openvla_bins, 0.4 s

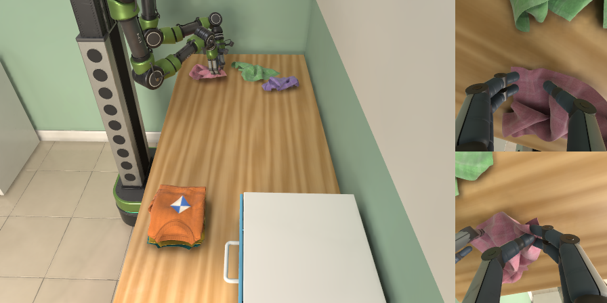R -59 -413 1797, 15 73 66, -22 68 -70, 0, tips 0 -4 141, 12 6 145, -12 7 145. L -43 -478 1932, 1 73 69, 35 64 -68, 38, tips 0 28 145, 12 -27 146, -12 -27 146. Base. Camera 1765, -1 -74 -67

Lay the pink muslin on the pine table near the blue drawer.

128 128 128 128 128 128 0 128 128 128 128 128 128 128 128 128 128 134 134 128 128 128 77 128 128 128 128 128 128 128 128 128 128 128 128
